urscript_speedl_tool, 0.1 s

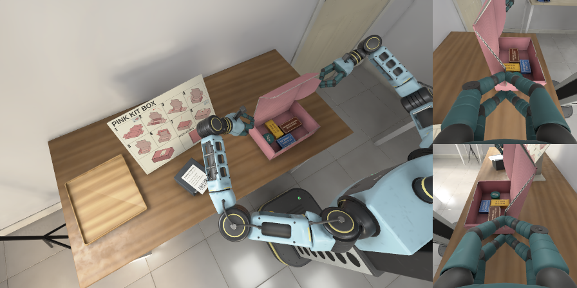R 490 694 624, -70 58 -41, -51 0 86, 0, tips 18 -3 131, 19 5 130, -19 7 131, -19 -5 131. L 141 693 414, 70 57 43, 52 1 -86, 0, tips 19 5 130, 19 -5 130, -19 -4 131, -19 8 131. Base. Camera 898, 1 91 42, 100 -1 0

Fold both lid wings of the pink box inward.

speedl(in_tool([0.068, -0.060, 0.092, 0.00, 0.00, 0.00]), a=5) # right
rq_move(255) # right
set_thumb([0.000, 0.000, 0.000]) # right
set_index([0.000, 0.000, 0.000]) # right
set_middle([0.000, 0.000, 0.000]) # right
set_ring([0.000, 0.000, 0.000]) # right
speedl(in_tool([0.063, 0.061, 0.085, 0.00, 0.00, 0.00]), a=5) # left
rq_move(254) # left
set_thumb([0.000, 0.000, 0.000]) # left
set_index([0.000, 0.000, 0.000]) # left
set_middle([0.000, 0.000, 0.000]) # left
set_ring([0.000, 0.000, 0.000]) # left
set_base([0.000, 0.000, 0.00])
